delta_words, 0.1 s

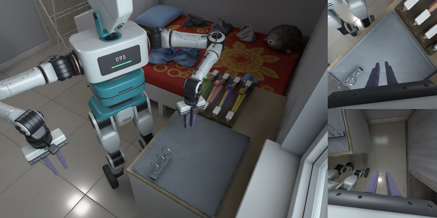R -404 744 442, 0 100 0, -73 0 -68, 26. L 113 859 748, 0 100 0, 91 0 41, 20. Base. Camera 1772, -1 70 71, 100 2 0

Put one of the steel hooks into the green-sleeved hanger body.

R right 0 L left 30 up 2 near 30 ccw 9 B500500500
